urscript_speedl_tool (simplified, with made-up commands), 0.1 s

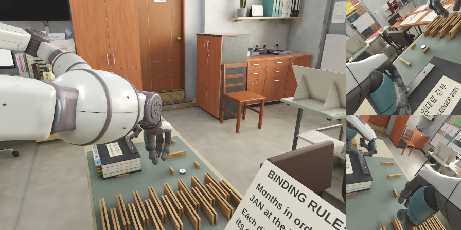R -57 415 733, -4 100 6, 46 -3 89, 14, tips 21 41 153, 33 75 154, 9 75 154. L -203 474 1003, 6 100 0, -100 6 -2, 9, tips 24 -36 133, 27 -75 135, 9 -56 79. Base. Camera 1351, -1 34 94, 100 2 0

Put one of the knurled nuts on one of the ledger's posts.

right: speedl(in_tool([0.000, 0.000, 0.000, 0.00, 0.00, 0.00]), a=5)
right: rq_move(226)
right: set_thumb([0.000, 0.000, 0.000])
right: set_index([0.000, 0.000, 0.000])
right: set_middle([0.000, 0.000, 0.000])
left: speedl(in_tool([-0.014, 0.000, 0.009, 0.00, 0.00, 0.00]), a=5)
left: rq_move(255)
left: set_thumb([0.000, 0.000, 0.000])
left: set_index([0.000, 0.000, 0.000])
left: set_middle([0.000, 0.000, 0.000])
set_base([0.000, 0.000, 0.00])
